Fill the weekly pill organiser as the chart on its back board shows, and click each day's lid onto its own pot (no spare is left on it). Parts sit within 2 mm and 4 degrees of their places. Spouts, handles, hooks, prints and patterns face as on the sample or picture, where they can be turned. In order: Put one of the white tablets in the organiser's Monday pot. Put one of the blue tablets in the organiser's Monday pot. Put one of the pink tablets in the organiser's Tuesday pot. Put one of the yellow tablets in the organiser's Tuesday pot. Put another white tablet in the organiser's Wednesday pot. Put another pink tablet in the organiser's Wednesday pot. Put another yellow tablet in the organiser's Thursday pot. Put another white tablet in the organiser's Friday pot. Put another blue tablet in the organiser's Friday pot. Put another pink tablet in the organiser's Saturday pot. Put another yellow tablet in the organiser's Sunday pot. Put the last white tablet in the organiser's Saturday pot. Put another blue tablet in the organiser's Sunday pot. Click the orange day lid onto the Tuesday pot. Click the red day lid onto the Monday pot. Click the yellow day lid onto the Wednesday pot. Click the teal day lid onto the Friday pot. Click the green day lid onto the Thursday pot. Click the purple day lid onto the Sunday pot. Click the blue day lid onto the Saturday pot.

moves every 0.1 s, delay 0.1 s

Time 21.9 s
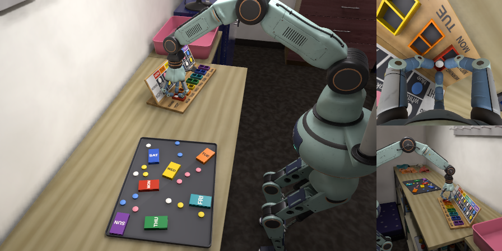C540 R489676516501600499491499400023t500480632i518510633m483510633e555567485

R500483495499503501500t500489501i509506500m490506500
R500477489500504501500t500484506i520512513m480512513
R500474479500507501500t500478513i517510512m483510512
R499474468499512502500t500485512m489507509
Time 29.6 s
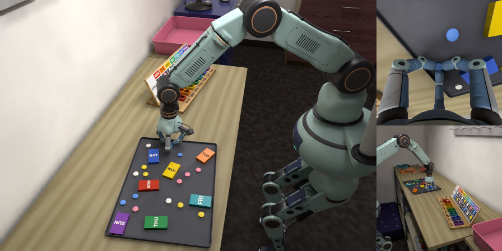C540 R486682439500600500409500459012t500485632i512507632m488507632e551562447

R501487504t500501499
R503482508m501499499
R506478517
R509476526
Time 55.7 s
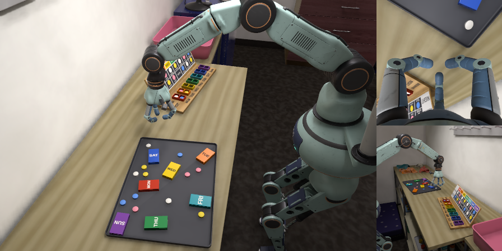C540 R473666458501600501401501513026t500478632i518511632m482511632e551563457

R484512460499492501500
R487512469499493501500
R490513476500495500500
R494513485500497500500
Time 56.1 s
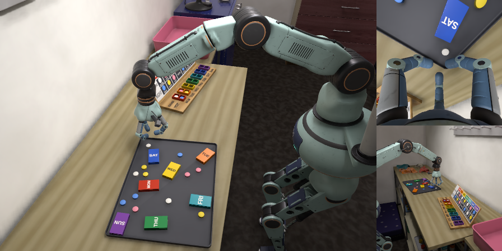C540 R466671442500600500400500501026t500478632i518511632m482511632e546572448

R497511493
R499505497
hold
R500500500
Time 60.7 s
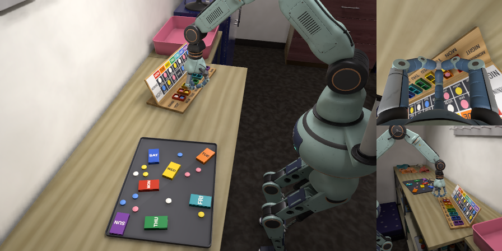C540 R510664517500600500400500505012t500485633i512507632m488507632e569547483

R487515542
R482515533t500503498i498498499
R482514522m503497498
R484512514i498497498
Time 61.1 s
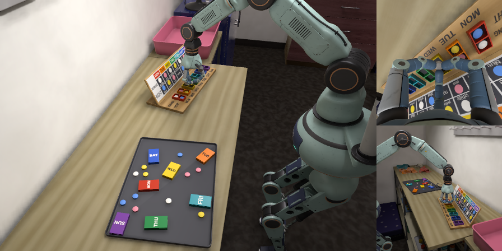C540 R505670536500600500400500507012t500485633i512507632m488507632e564560494

R488507508500501501500i498498498m502498498
R491504505i498499499m502499499
hold
R499501500501500500500
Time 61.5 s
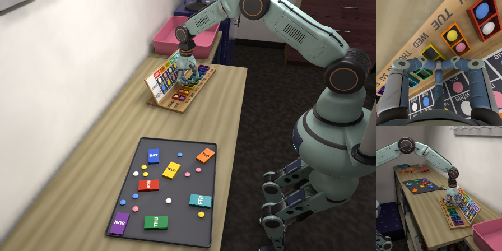C540 R500674540500600499400500508012t500485632i512506633m488506632e561568497

hold
hold
R500502499499500502500
R501504499499500503500
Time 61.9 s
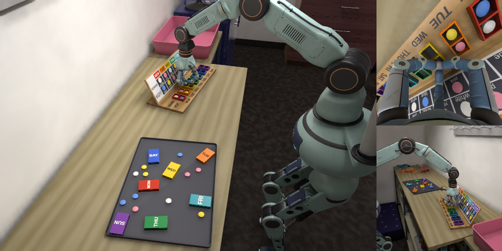C540 R499675540500600500400500508011t500486632i512506633m488506633e561568497

R501503500499500502500
hold
hold
Rt500501499m501499499
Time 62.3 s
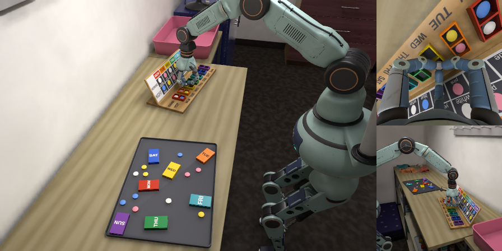C540 R500676540497600499400497508011t500486632i512506633m488506633e562567497

Ri499500500
Rt500499500i501501500m499501500
Rt500497500i503502500m497502500
Rt500494500i505503500m495503500
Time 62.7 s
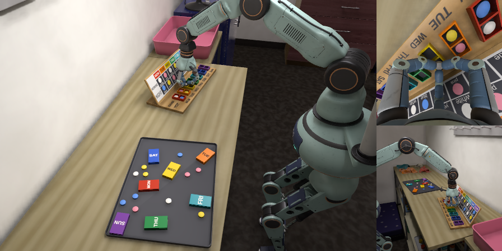C540 R500676540497600499400497508012t500485632i512507633m488507632e562567497

hold
Rt500497500i503502500m497502500
hold
R500499499
R500494497
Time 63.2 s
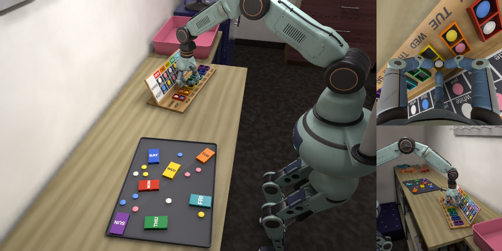C540 R500676540497600499400497508023t500480632i517510633m483509632e562567497

R500489494t500499500i501501499m499501500
R501486485500501500500
R501485475i501501500m499501500
R500486465500501500500
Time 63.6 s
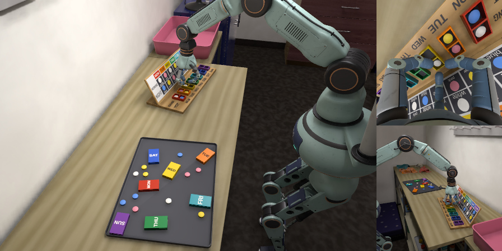C540 R500672537497600499400497508025t500479632i518510632m482510633e563563495

R501488457500502499500
R501490452500503499500
R501492450
R501494448499502499500
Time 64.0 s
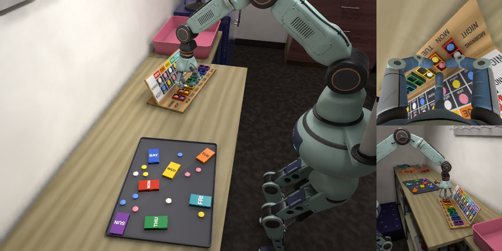C540 R500666519497600500401497511026t500479632i518511633m482511633e564553485

R501495447499503499500
R501497447500503500500
R501498448500502500500
R501499448499502499500
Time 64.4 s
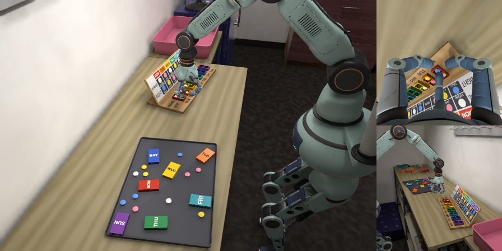C540 R500664496498600500401498515026t500479632i518511633m482511633e566546473

R501499449499503499500
R501500449
R501501447499502500500
R501502447499503499500
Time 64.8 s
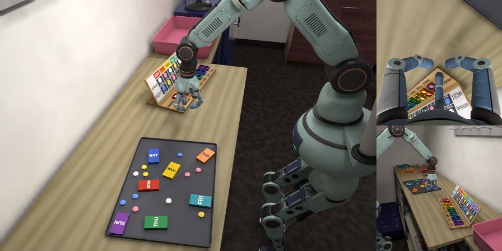C540 R501664473498600500402498518026t500479632i518511633m482511633e566543463

R501502447500503499500
R501503447500503500500
R501504448499502500500
R501505448499502499500
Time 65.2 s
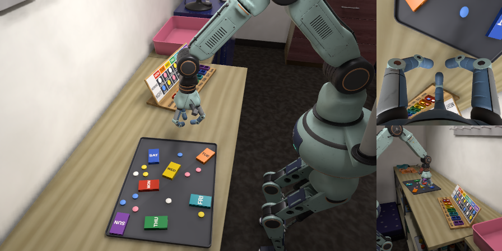C540 R501664449499600500403499523026t500479632i518511633m482511633e566543452

R501505448500502499500
R501506448500503500500
R501508450499503500500
R501509453499502500500
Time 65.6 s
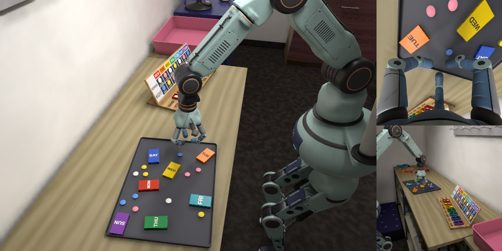C540 R501667426500600501404499526026t500479632i518511633m482511633e564545442

R501510458499502500500
R500510467
R501511475500501500500
R500510484
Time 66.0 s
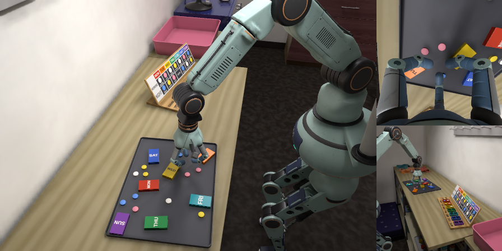C540 R502671408500600500404500529026t500479632i518511633m482511633e562550433

R500509491
R500505497
hold
hold
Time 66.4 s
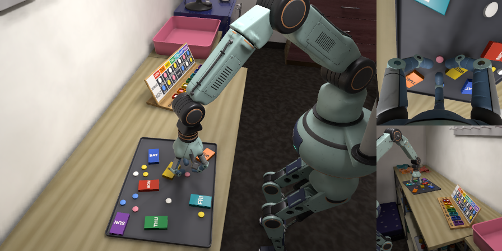C540 R502675403500600500405500530026t500479632i518511633m482511633e560553429

R499506500
R499512500
R499514500
R500512500
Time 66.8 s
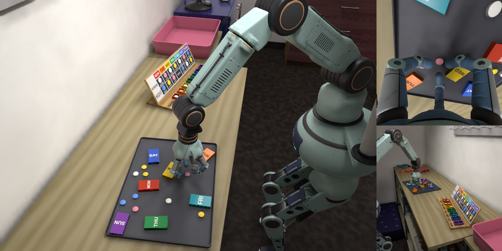C540 R502677403500600500405500530026t500479632i518511633m482511633e559555429

R500509500
R500505500
R500503500
hold
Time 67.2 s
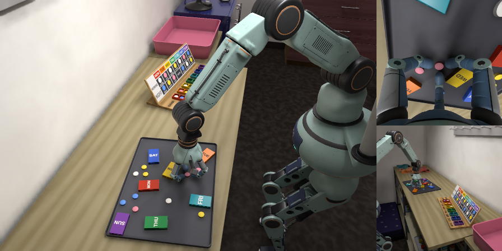C540 R501681403500600500405500530026t500479632i518511633m482511633e558557428

hold
Rt500505501i496497500m504497500
hold
Rt500505500i496497500m504497500
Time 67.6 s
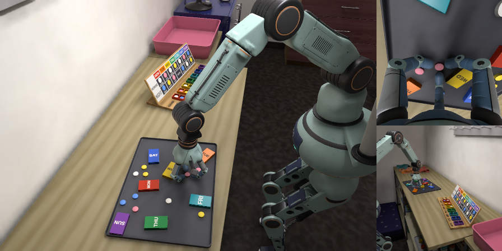C540 R501682403500600500405500530022t500481633i517510633m483510633e558557428

Rt500504500i495497500m505498500
Rt500504500i495498500m505498500
Rt500504500i495498500m505498500
Rt500500499i498499498m502499498
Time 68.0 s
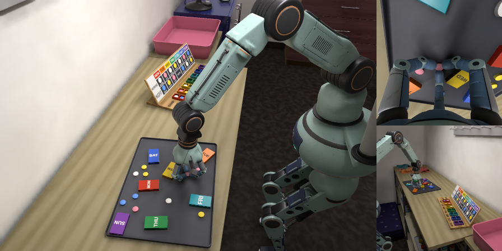C540 R501682403500600500405500530013t500486633i513507633m487507633e558557428

Rt500502497i496497496m504497496
R500499500
R500496501m503498498
R501490504i497498498
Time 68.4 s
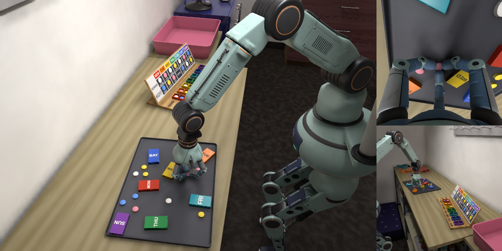C540 R501681403500600500405500530012t500485632i512506632m488507632e558557429

R501486508
R502483516
R504482526
R505481535
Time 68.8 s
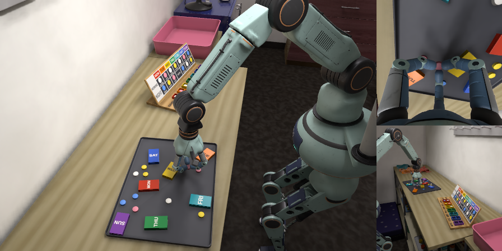C540 R502675409499600500405499530012t500485632i512506632m488507632e560553431

R506482543
R507485547500500499500
R507488550
R506491551
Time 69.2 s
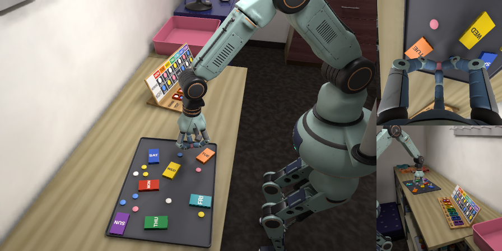C540 R505667428500600499405500530012t500485632i512506632m488507632e565545441

R506492550
R506493551
R505495551
R505496551
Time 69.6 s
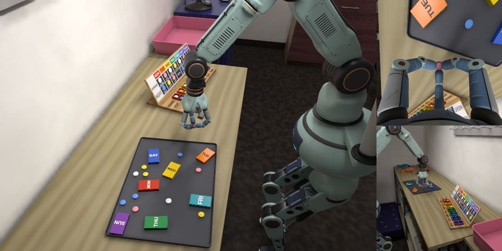C540 R508664450500600499405500530012t500485632i512506632m488507632e569540452

R505497550
R505498551
R504499551
R504499552
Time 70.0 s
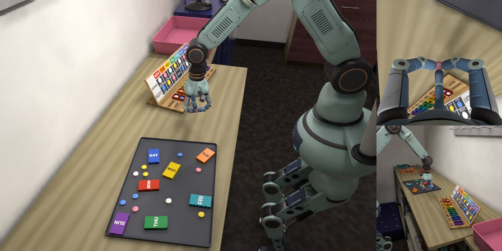C540 R510663473500600499405500530012t500485632i512506632m488507632e571539462

R504500551
R502502550
R502503551
R501504552
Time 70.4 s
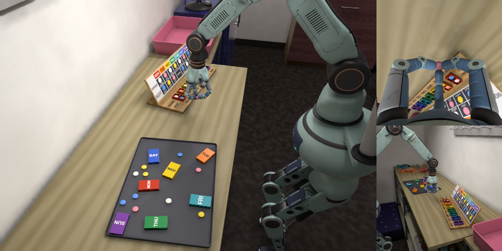C540 R512663495500600499405501530012t500485632i512506632m488507632e571541471

R500505552
R499507551
R497509550
R495511547
